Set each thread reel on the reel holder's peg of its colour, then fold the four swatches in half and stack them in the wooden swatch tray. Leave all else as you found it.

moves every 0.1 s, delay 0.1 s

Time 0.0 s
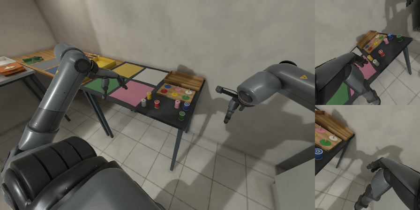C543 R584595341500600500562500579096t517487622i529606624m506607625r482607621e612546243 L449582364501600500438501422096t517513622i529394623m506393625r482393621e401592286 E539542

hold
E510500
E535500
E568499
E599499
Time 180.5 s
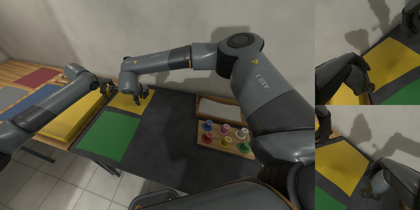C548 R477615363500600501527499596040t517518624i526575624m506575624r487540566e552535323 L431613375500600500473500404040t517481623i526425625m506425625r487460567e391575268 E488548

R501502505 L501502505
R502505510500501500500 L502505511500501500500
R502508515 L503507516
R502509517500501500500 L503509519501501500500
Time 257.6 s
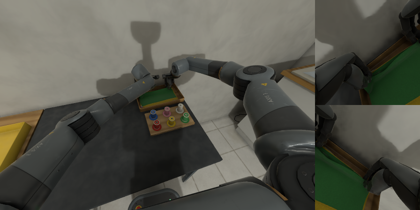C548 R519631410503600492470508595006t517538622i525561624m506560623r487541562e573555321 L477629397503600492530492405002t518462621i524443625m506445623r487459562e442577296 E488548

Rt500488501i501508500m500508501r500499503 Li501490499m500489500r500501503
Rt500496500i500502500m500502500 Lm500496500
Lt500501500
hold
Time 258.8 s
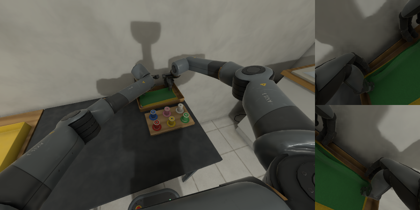C548 R519631411503600492470508595033t517522623i526571624m506571624r487540566e573555321 L477629398503600492530492405032t517478623i526429624m506429625r487460566e442577296 E488548

R500500502 L500499502
R500499502
hold
hold
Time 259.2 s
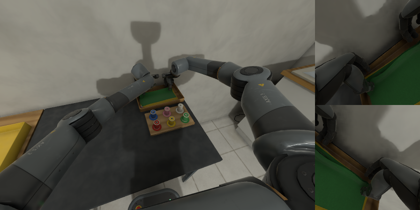C548 R519631412503600492470508595033t517522623i526571624m506571624r487540566e571555322 L477629398503600492530492405032t517478623i526429624m506429625r487460566e443576296 E488548

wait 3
R500495500 L499495500
R500489500 L499489500
R501484498501500501500 L500484498501500500500e491494502
R502482496 L500482496
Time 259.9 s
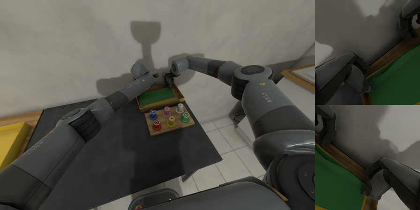C548 R519629412503600492470508595033t517522623i526571624m506571624r487540566e572554322 L477626398503600492530492405032t517478623i526429624m506429625r487460566e443576296 E488548

R503482494502500501500 L500482493502500501500
R503483491502500501500 L501483490502500501500
R504484488502500501500 L501485487502500501500
R505484487502500501500 L501485486502500501500
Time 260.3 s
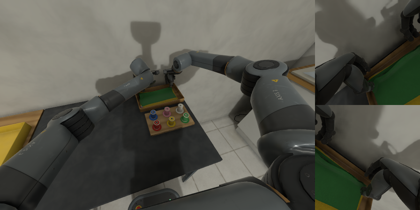C548 R520622410501600495470505595033t517522623i526571624m506571624r487540566e578549320 L477619396502600495530494405032t517478623i526429624m506429625r487460566e437575296 E488548

R506485486503500500500 L502485485503500501500
R505485486 L502486485
R504489488501500501500 L501489488501500500500
R503492492501500501500 L501492492501500500500
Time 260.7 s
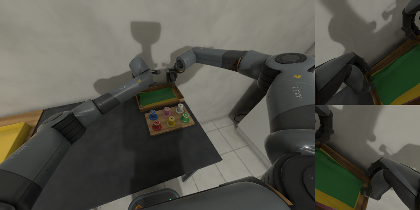C548 R522615404501600499470501595033t517522623i526571624m506571624r487540566e585543316 L477613390500600499530499405032t517478623i526429624m506429625r487460566e430577294 E488548

L500496496
R500499499
hold
R500500500
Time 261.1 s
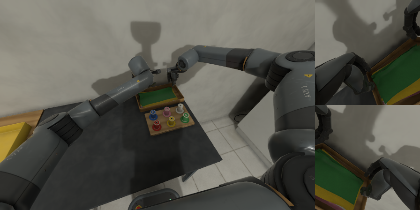C548 R523613402500600500470500595033t517522623i526571624m506571624r487540566e588541315 L477611388500600500530500405032t517478623i526429624m506429625r487460566e428578293 E488548

L501500499
hold
hold
hold
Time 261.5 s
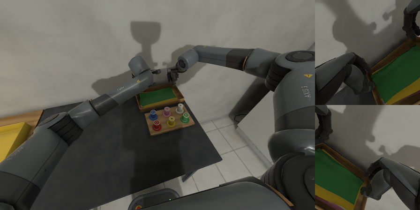C548 R523613402500600500470500595033t517522623i526571624m506571624r487540566e588541315 L478611387500600500530500405032t517478623i526429624m506429625r487460566e428578293 E488548

R501497495501500500500t500494500i501506500m500506500e503492497 L496497494501500500500t500506500i501494500m500494500
R503493489502500500500t500489500i501512500m500512500 L491495487502500501500t500511500i501489500m500488500
R505489483502500501500t500484500i502516500m500516500 L486492480502500501500t500516500i501484500m500484500
R506488479502500501500t500482500i502517500m500517500 L484490476502500501500t500518500i502483500m500483500e473505487
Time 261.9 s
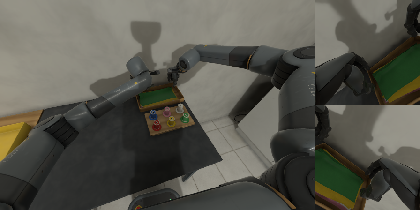C548 R524611399500600502470498595048t517515623i527579624m506580625r487540566e590538313 L475609384499600502530502405048t517485623i526421624m506420625r487460566e425579291 E488548

R507488478503500501500t500482500i502517500m500517500 L483489475502500500500t500518500i502484500m500483500e472504486
R506488479503500501500t500482499i502516500m500517500 L483490474502500501500t500518499i501486501m500483500
R506488479502500501500t500487498i501512499m500514500 L483491475502500501500t500514498i501490500m500486500
R506488479502500501500i501507499m500508500 L484490475502500501500i501492499
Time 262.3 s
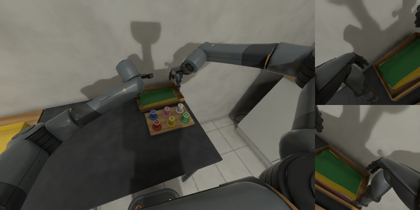C548 R527606390498600506470494595094t517492623i529602624m506602625r487540566e597534307 L468605373498600506530506405092t516508623i528400625m506399625r487460566e414581285 E488548

R506488480502500500500 L484490475502500501500
R507488479502500500500 L483490475502500501500
R507488479503500501500 L483490475502500501500
R506488479503500501500 L483489475503500501500
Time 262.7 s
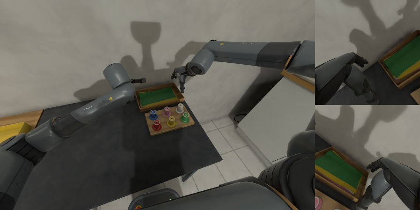C548 R530600381497599510470490595096t517487622i529605624m506607625r487540566e604530300 L460600362497599510530510405096t516513622i529395624m506393625r487460566e404583278 E488548

R506488479502500501500 L484490475
R506489479502500501500 L483490475502500501500e480497480
R506489480502500500500 L483491475502500501500
R506489479502500500500 L483490475502500501500
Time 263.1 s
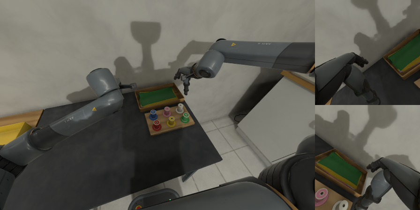C548 R533596372495599514471485594096t517487622i529605624m506607625r487540566e610528291 L453596352496599514530515406096t516513622i529395624m506393625r487460566e396584269 E488548

R507488479503500501500 L483490475502500501500
R507488479503500501500 L484490476503500501500
R506488479502500501500 L484490476503500501500
R506489480502500501500 L484490476502500501500
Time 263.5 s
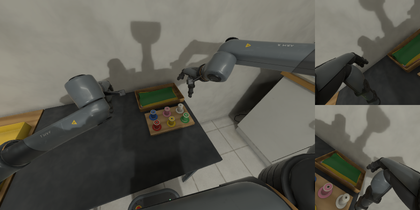C548 R535590363494598519471481594096t517487622i529605624m506607625r487540566e615527282 L446592341494598518529519406096t516513622i529395624m506393625r487460566e388583259 E488548

R505491483502500500500 L486492480501500501500
R504492487502500500500 L490494484501501501500e498510482
R503493489 L494494487502501501500e522545488
R504494489501500501500 L493493488e551576492
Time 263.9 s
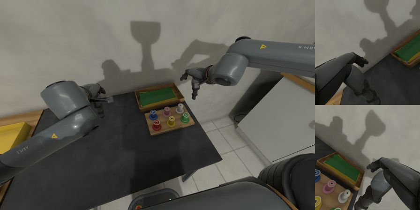C548 R538586357494597522471477593096t517487622i529605624m506607625r487540566e619526273 L440588333493597522528523407096t516513622i529395624m506393625r487460566e384583249 E488548

R505494489 L491493487501500501500e576581494
R504494488501500500500 L490494486502499501500e590568496
R504494487502500500500 L490494485e597550498
R504494488 L490495486501499501500e598531502
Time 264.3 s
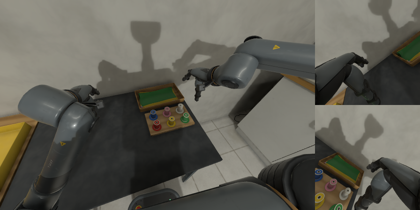C548 R539584351493597523471476593096t517487622i529605624m506607625r487540566e620526266 L436585327494597524528525407096t516513622i529395624m506393625r487460566e413614246 E488548

R503494490501499501500 L491495488e591514503
R501496494 L495498493e557503503
R500499498500500500500 Le520500502
L500500500
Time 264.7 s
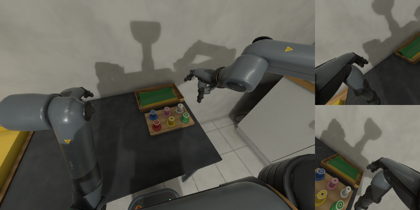C548 R540582348492597525471474592096t517487622i529605624m506607625r487540566e621526261 L433584323493597525529526408096t516513622i529395624m506393625r487460566e447622247 E488548

L500500501500500501500
hold
hold
hold
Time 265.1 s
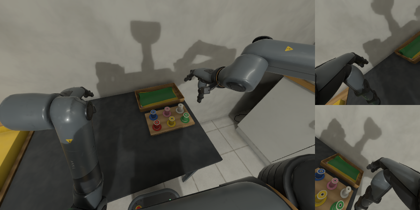C548 R540582348492597525471474592096t517487622i529605624m506607625r487540566e621526260 L433584323492597525528526408096t516513622i529395624m506393625r487460566e448622247 E488548

hold
hold
hold
hold
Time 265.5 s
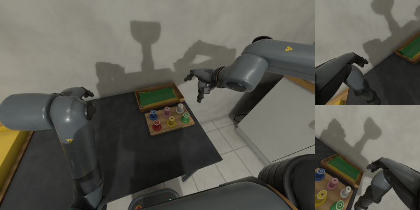C548 R540582348492597525471474592096t517487622i529605624m506607625r487540566e621526260 L433584323492597525528526408096t516513622i529395624m506393625r487460566e448622247 E488548

hold
hold
hold
hold
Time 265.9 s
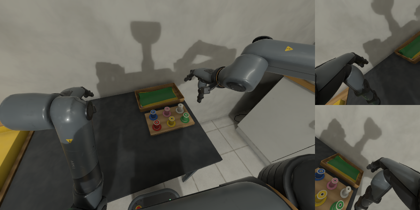C548 R540582348492597525471474592096t517487622i529605624m506607625r487540566e621526260 L433584323492597525528526408096t516513622i529395624m506393625r487460566e448622247 E488548

hold
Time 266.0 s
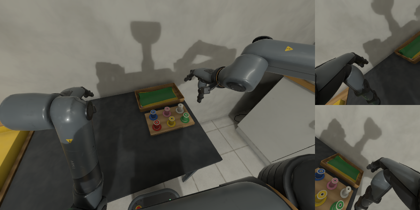C548 R540582348492597525471474592096t517487622i529605624m506607625r487540566e621526260 L433584323492597525528526408096t516513622i529395624m506393625r487460566e448622247 E488548

hold
hold
hold
hold
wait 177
done
